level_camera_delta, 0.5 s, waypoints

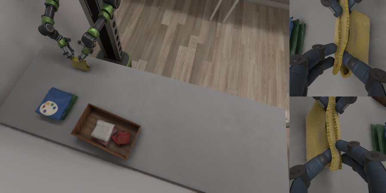R -592 933 682, 37 68 -64, -23 -60 -77, 1, tips 0 -10 147, 12 5 148, -12 11 147. L -508 933 658, -65 68 -34, 23 59 77, 3, tips 0 10 147, 12 -10 148, -12 -10 147. Base. Camera 1835, 1 94 34, 100 -1 0

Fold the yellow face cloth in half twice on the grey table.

R510513533489500504499t500515493i500488495m500491497 L510512533488500504497t500485493i500513494m500510497
